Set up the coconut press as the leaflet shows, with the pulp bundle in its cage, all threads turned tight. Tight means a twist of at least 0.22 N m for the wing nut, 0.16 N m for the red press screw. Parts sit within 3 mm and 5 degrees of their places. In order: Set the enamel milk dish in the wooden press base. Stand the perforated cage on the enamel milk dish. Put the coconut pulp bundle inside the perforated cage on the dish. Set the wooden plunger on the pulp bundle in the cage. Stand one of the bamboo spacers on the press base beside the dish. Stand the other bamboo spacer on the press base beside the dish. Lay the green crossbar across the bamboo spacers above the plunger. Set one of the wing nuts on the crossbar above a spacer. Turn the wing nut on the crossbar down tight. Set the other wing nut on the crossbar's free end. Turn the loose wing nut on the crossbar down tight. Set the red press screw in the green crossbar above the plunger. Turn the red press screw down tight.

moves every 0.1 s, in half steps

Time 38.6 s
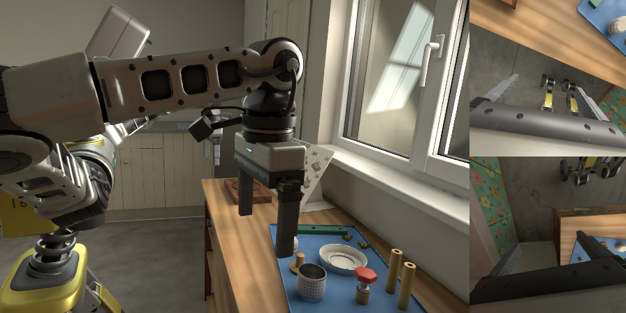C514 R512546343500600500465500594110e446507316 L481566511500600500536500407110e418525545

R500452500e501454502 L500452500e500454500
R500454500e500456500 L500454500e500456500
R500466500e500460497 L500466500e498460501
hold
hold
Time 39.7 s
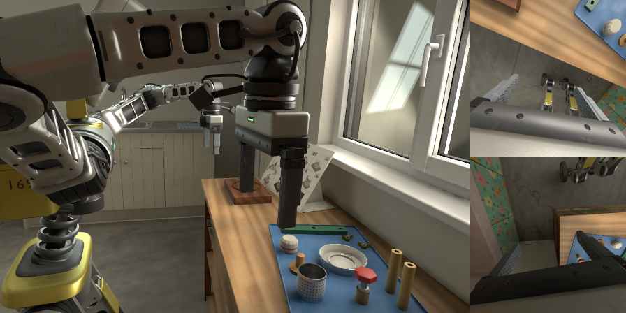C514 R512538343500600500464500593110e447497316 L481558512500600500536500407110e418515545

B500500521
L498500501 B500500530
B500500539
R501498502 B500500547
B500500554
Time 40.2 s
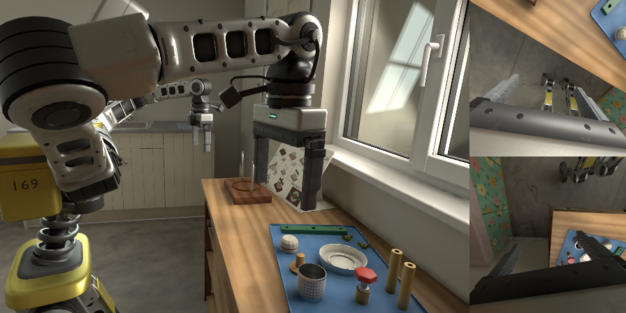C514 R521537358500600500453500588110e460497323 L469558521500600500547500412110e402515546

R500500503 L498500501 B500500561
B500500567
B500500572
B500500576
B500500579
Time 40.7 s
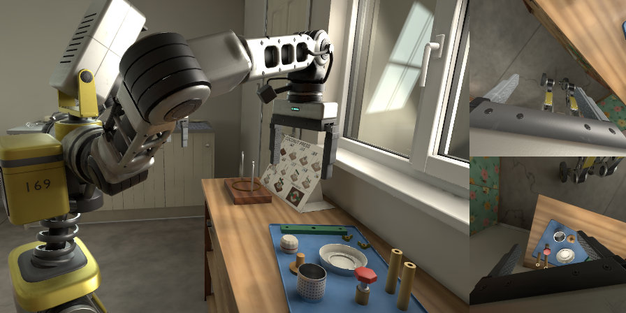C514 R533537387500600500434500575110e483497342 L445558534500600500566500425110e371515543

L498500501 B500500581
B500500582
B500500582
B500500581
B500500579
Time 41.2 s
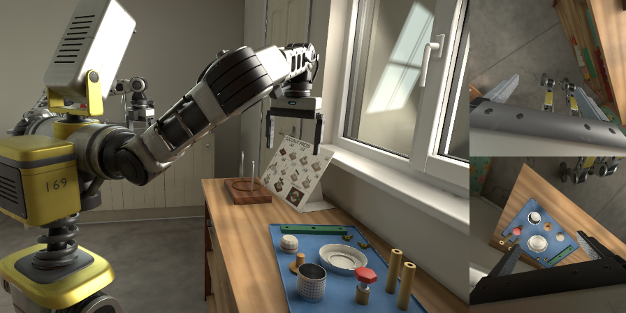C514 R537537434500600500413500549110e504497371 L405558543500600500587500451110e336515529

B500500575
B500500571
B500500565
B500500559
B500500553
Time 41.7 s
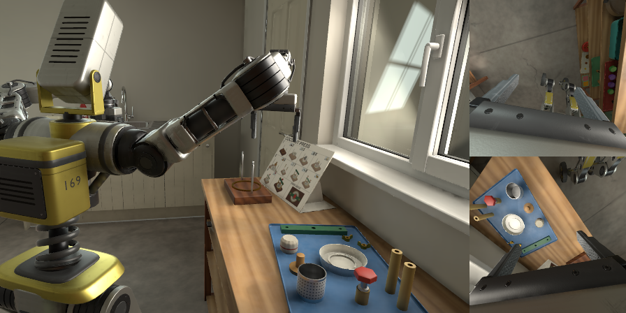C514 R530537469500600500403500525110e514497400 L374558541500600500597500475110e311515509

L503500500 B500500546
B500500537
R502500499 B500500528
B500500520
R502500499 B500500511
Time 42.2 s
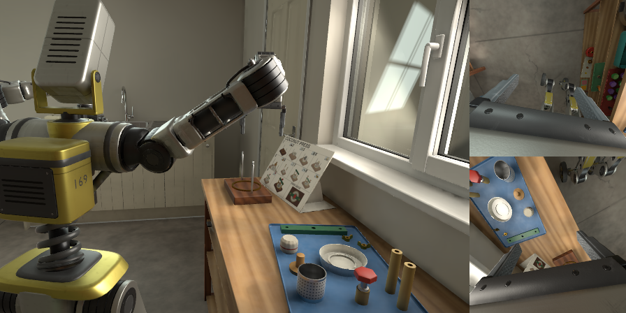C514 R523537485500600500401500513110e516497415 L359558537500600500599500488110e300515497

R502500499 L503500500 B502500503
B509500499
L501500502 B519500499
B530500500
B540500500
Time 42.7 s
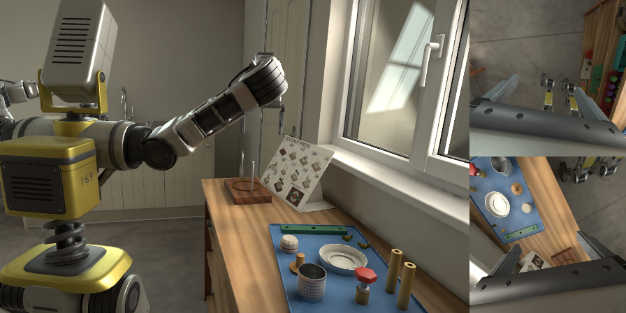C514 R524537492500600501401500512110e517497422 L360558543500600500599500488110e301515504

B548500500
B555500500
B560500500
B564500499
B567500499
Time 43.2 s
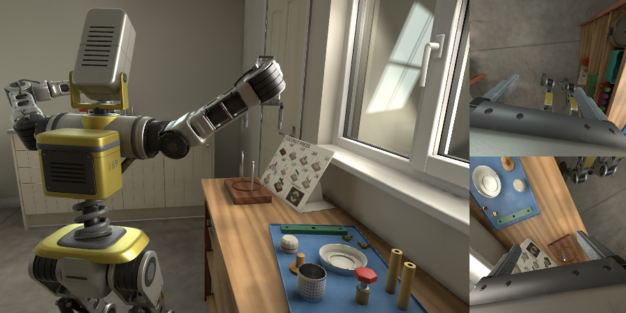C514 R527537522500600500401500512110e521497452 L364558574500600500599500488110e305515534

B569500500
B568500500
B566500499
B562500499
B558500500
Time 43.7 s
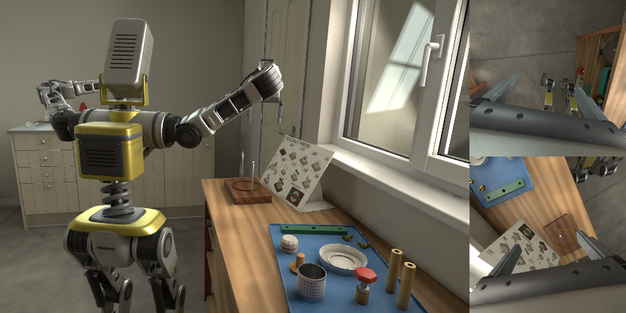C514 R532537558500600500401500513110e525497488 L368558610500600500599500488110e309515570

B551500500
B544500500
B535500500
B525500500
B515500500
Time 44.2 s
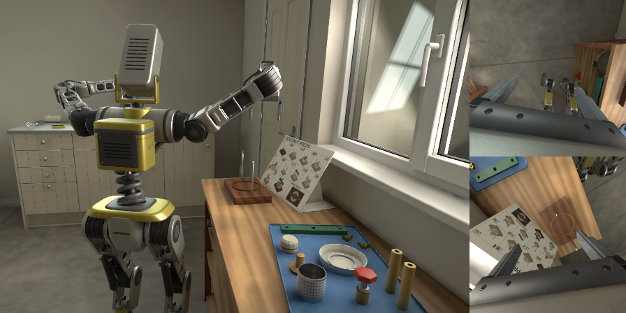C514 R535538581500600500401500513110e528497510 L371558632500600500599500488110e312515592

B506500499
B501500493
B499500484
B500500472
R502500499 L503500500 B500500462
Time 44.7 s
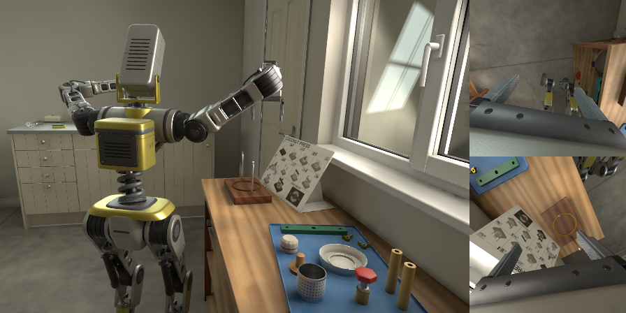C514 R536537577500600500401500516110e527497506 L375558634500600500599500485110e316515597

B500500452
R500500497 B500500443
B501500436
R502502499 L501500502 B501500430
B500500426
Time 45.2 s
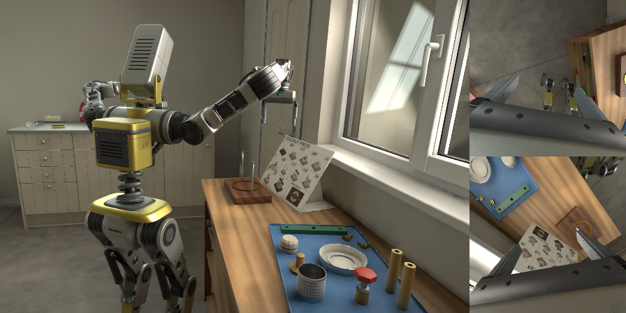C514 R546537550500600501407500535110e522497480 L399558639500600500594500465110e335515617

B500500422
R499498498 B500500421
B500500421
L500500500 B500500423
B500500426
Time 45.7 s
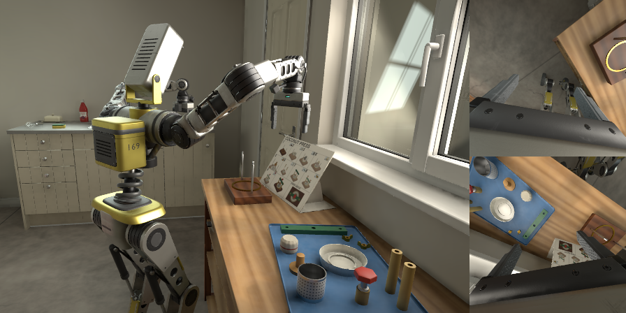C514 R549537506500600501423500563110e505497450 L438558637500600500578500437110e367515634

B500500431
B500500438
B500500445
B500500454
R501500502 B500500464
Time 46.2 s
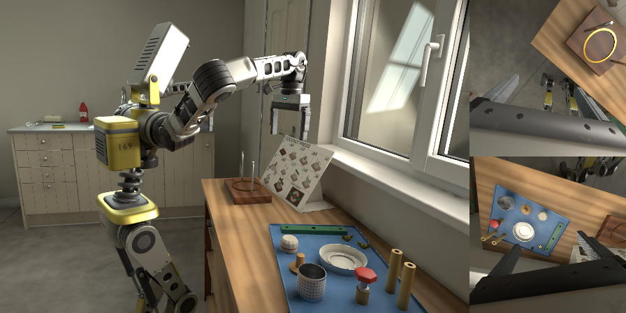C514 R543537477500600501438500578110e487497430 L462558629500600500563500422110e394515641

L498500501 B500500474
R500500503 B500500485
R500500503 L497500502
hold
hold
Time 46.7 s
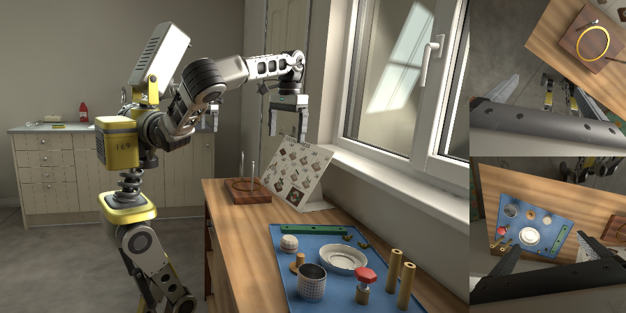C514 R540537469500600500443500582110e483497427 L469558625500600500557500418110e400515642

hold
hold
hold
R505506493502502499500
R518518481503506498500
R531534465506510498500
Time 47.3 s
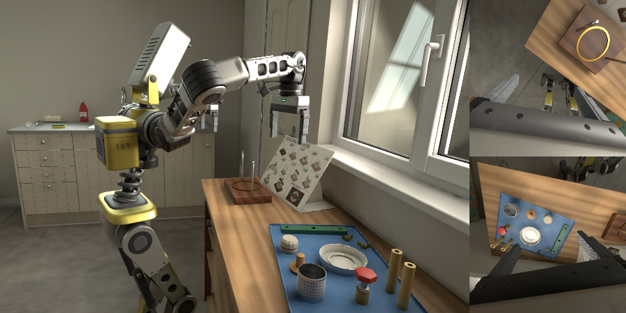C514 R542539468501600501444500583110e483499426 L469558625500600500557500418110e400515642

R542552454506514498500e513550474
R550572445506516498500e518568471
R558594444506516498500e523578474
R560612450503516498500e528584480
R559628461499512498500e534594488
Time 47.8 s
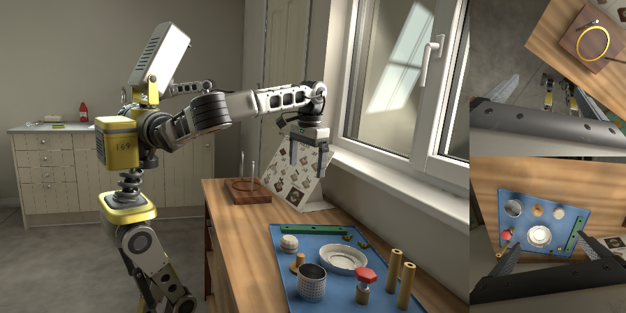C514 R554557455503600507455495589110e489517420 L469558625500600500557500418110e400515642

R555640476496506501500e541600500
R553644496493500501500e547592514
R549640517487494500500
R545626534483490498500e553578537
R543610545483486495500e548566544
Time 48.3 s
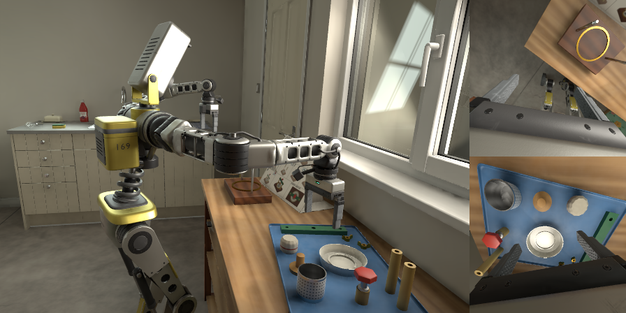C514 R569597455503600498456503590110e502541425 L469558625500600500557500418110e399515642

R540588550484482492500e546550548
R534568549484480492500e540540547
R530548545484482492500e531526542
R523532535489488493500e523516533
R513518523493492495500
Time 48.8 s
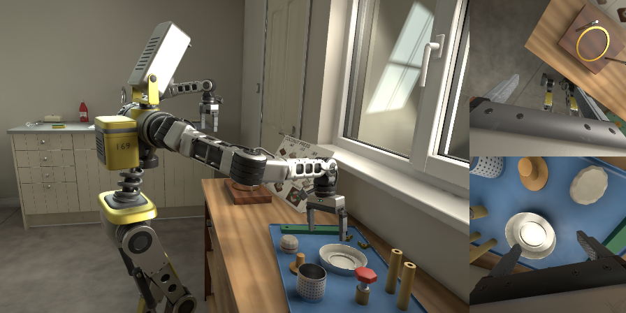C514 R578614467510598486443517580110e511551436 L469558625500600500557500418110e400515642

R505506509
R501500502
hold
hold
R500508500500500500460
R500516500500500500460
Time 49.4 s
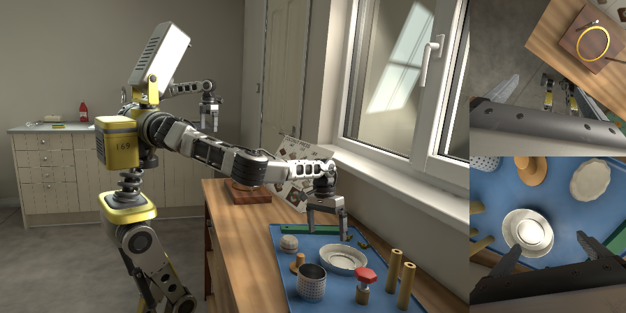C514 R578616468511598485442519579102e512552437 L469558625500600500557500418110e400515642

R500520500500500500460
R500516500500500500460
R500510500500500500466
hold
hold
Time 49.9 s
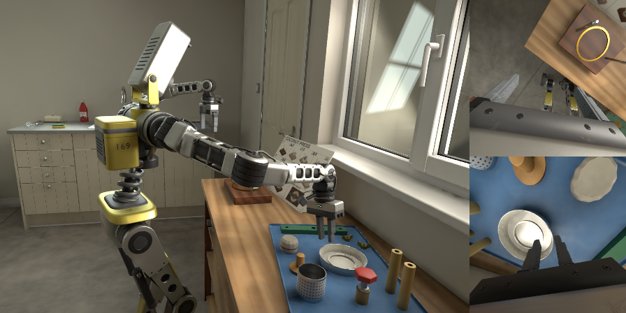C514 R578619468511598485442519579028e512553438 L469558625500600500557500418110e400515642

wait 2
R502508499
R502520499
R500538500
R500546500
R500540500
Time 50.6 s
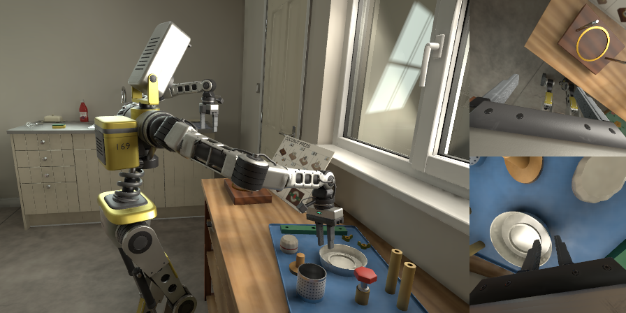C514 R579626468511598485442519579028e513555439 L469558625500600500557500418110e400515642

R500528500
R500514500
R502504499
hold
R500500500
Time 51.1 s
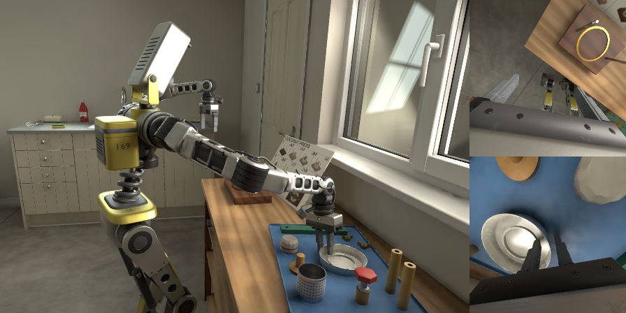C514 R579630468511598485442519579028e513557440 L469558625500600500557500418110e400515642

R500500500500500500472
hold
hold
hold
R500498503
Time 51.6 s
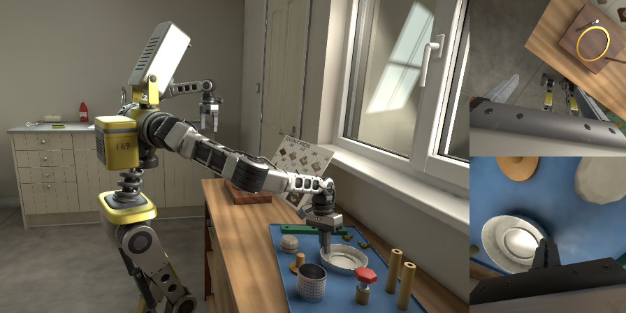C514 R579630467511598485442519579003e513557440 L469558625500600500557500418110e400515642

R500484503
R500464500
R500434497
R500410500
R498392504
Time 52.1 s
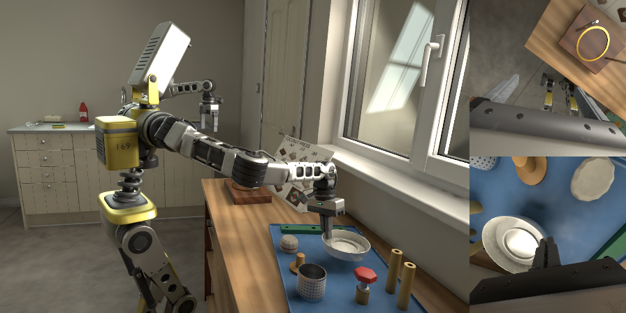C514 R579617468511598485442519579003e512553438 L469558625500600500557500418110e400515642

R493386511500496500500
R481404531500488500500
R468430559501478502500
R452454587501470504500
R439466607501462504500e517496522
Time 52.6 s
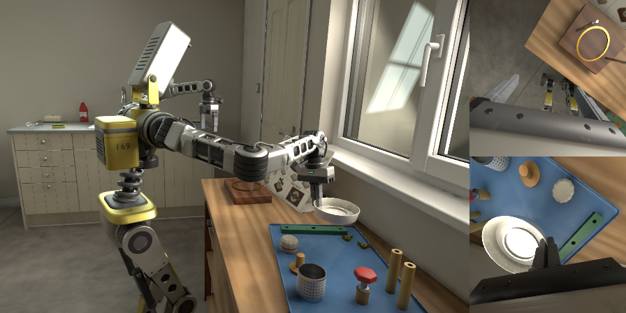C514 R572595480512598488431517570003e513548437 L469558625500600500557500418110e400515642

R434472616501458504500
R433474618502458503500
R433476618502458503500
R434474616501460502500
R434472616501460502500e532504572
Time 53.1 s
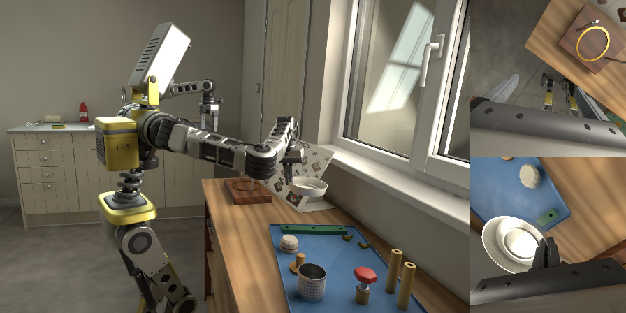C514 R552587514513599494407514535003e520550450 L469558625500600500557500418110e400515642

R433472618503458500500e530488573
R433474618503458500500e529472582
R434474616503458500500e526462587
R434472616502458499500e520464589
R434472616502458499500e513460600
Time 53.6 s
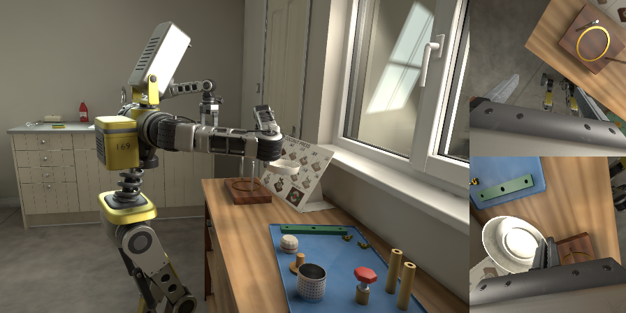C514 R536580543514599500401514500003e527543473 L469558625500600500557500418110e400515642

R434474616502460499500e505464603
R436472615502460496500e495474606
R434472616502458496500e486482608
R434472616502458496500e477480606
R436474612502462496500e469478599
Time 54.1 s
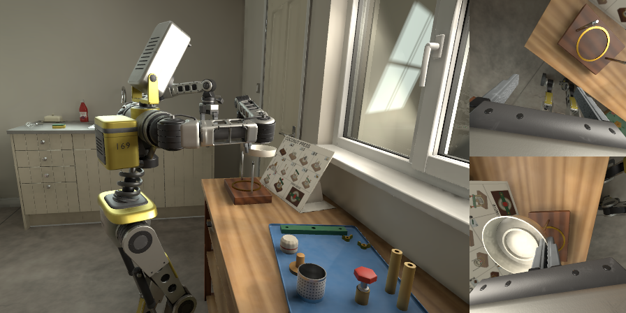C514 R516573577515599507410516459003e525536502 L469558625500600500558500418110e400514642

R441480603502464496500
R454500583502470496500
R466530560502478496500
R483568534503488498500
R493600513
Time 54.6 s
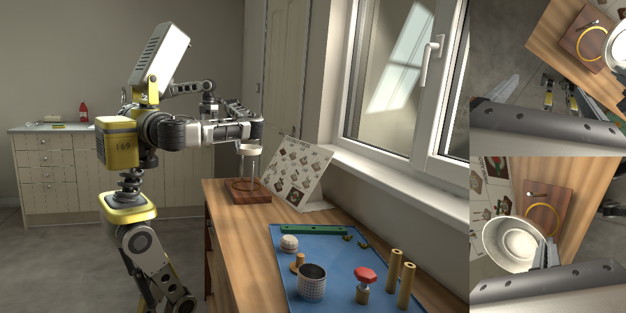C514 R506581594516598511421519442003e517537520 L469558625500600500557500418110e400515642

R498622501
R500624500
R502610499
R502590499
R500562500
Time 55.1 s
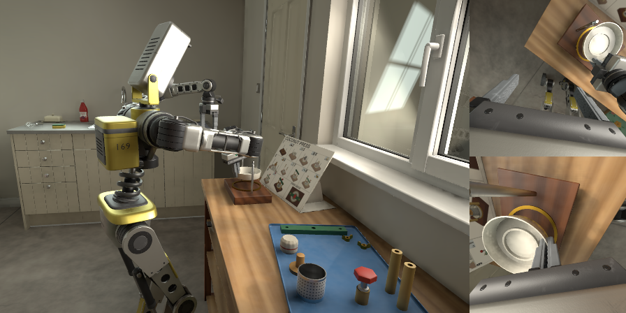C514 R506608594515598511421519442003e516553518 L469558625500600500557500418110e400515642

R500540500
R500518500
hold
R500498500
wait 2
R500510497499500498500
R500522497498500497500
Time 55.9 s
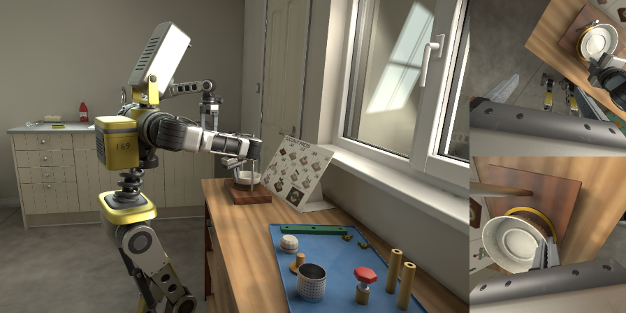C514 R506614594515598511421519442003e515556518 L469558625500600500557500418110e400515642

R499528498
R500524500499500498500
R500520500
R500514500
R500508500
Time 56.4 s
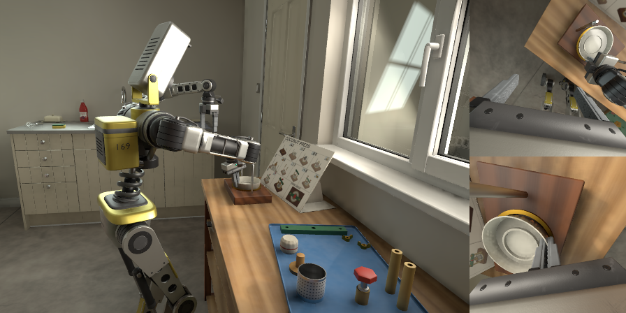C514 R506620594517598510421519442003e514559519 L469558625500600500557500418110e400515642

hold
hold
hold
R500504500498500501521 L491506502500488500500
R500502500 L478514502500474500500
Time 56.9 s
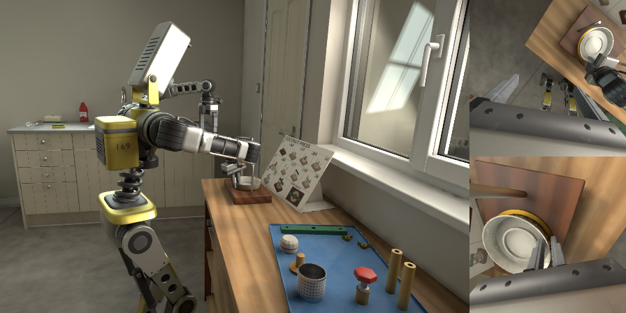C514 R506621594516598510421519442024e514559519 L467559625500600500562500422110e399515642

R500488500 L465522505500456500500
R500468500 L455526505500442500500
R500452500 L453526505500440500500
R499438498 L460524504500448500500
R501416492 L470518504500462500500
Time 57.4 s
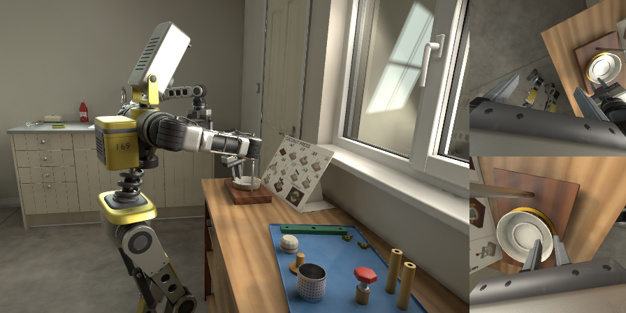C514 R506609594516598510421519442024e516555519 L456565627500600500591500459110e388519644

R502398483498502501500 L480512501500474500500
R501392463497506502500e521446478 L490506500
R501396440495510504500e525446464 L498502501500496500500
R504414412494514505500e531458442 Le499492498
R505438391492518506500e535456421
